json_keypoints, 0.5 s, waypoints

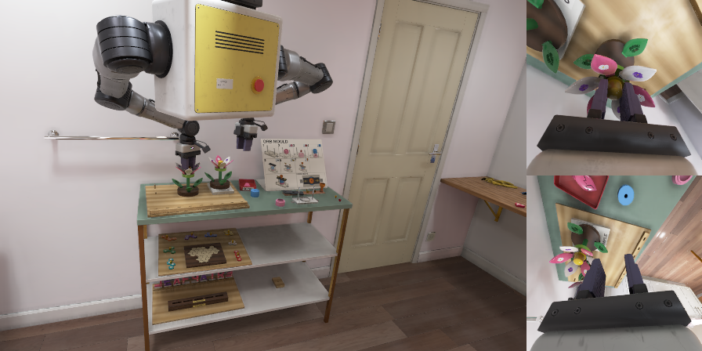R 277 -344 959, -2 10 -99, -100 -7 1, 33. L 405 -141 867, -1 0 -100, -12 99 0, 22. Base. Camera -726 519 1280, 67 -67 -32, -68 -72 8
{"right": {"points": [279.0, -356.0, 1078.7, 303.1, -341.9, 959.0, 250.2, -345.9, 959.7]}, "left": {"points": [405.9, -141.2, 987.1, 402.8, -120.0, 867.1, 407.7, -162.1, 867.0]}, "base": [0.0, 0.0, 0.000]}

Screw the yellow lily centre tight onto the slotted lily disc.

{"right": {"points": [278.4, -354.6, 1078.5, 302.9, -341.2, 958.8, 250.0, -345.8, 959.2]}, "left": {"points": [405.4, -140.7, 987.1, 389.4, -116.6, 867.2, 421.0, -164.5, 867.1]}, "base": [-0.2, -0.5, 0.000]}
